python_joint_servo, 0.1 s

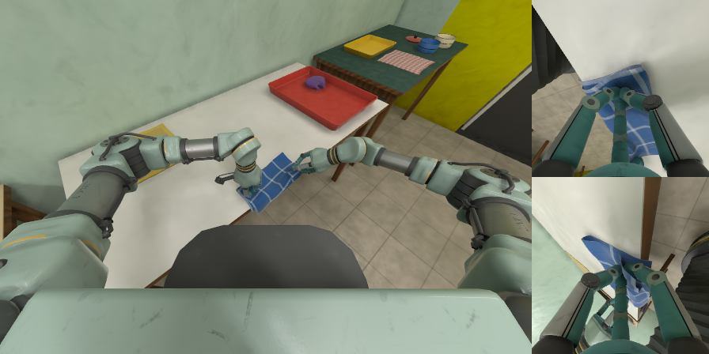R joints 62 46 -85 92 -88 40 6, 550 -121 24, 25 70 -67, -93 -2 -37, 0, tips 0 -5 149, 10 8 149, -6 4 148. L joints 71 23 -89 105 -143 107 99, 437 59 18, 0 0 -100, 64 77 0, 0, tips 0 6 148, 5 -3 149, -6 -4 149. Torso joints 333. Base. Head 0 54. Camera 99 -1 587, 58 0 -82, 0 -100 0
right.servo_j([1.088, 0.811, -1.480, 1.598, -1.535, 0.694, 0.106])
right.gripper.move(0.000)
right.move_thumb(0.000, -0.005, 0.149)
right.move_index(0.010, 0.008, 0.149)
right.move_middle(-0.006, 0.004, 0.148)
left.servo_j([1.237, 0.401, -1.553, 1.840, -2.494, 1.870, 1.721])
left.gripper.move(0.000)
left.move_thumb(0.000, 0.006, 0.148)
left.move_index(0.005, -0.003, 0.149)
left.move_middle(-0.006, -0.004, 0.149)
torso.move(0.333)
base.move(0.000, 0.000, 0.000)
head.move(0.001, 0.950)

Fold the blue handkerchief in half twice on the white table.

right.servo_j([1.083, 0.814, -1.479, 1.597, -1.531, 0.693, 0.098])
right.move_thumb(0.000, 0.009, 0.142)
right.move_index(-0.006, -0.003, 0.140)
right.move_middle(0.008, -0.004, 0.139)
left.servo_j([1.235, 0.401, -1.554, 1.837, -2.496, 1.868, 1.721])
left.gripper.move(0.004)
left.move_thumb(0.000, -0.007, 0.142)
left.move_index(-0.010, 0.006, 0.138)
left.move_middle(0.010, 0.006, 0.139)
base.move(0.000, 0.000, -0.001)
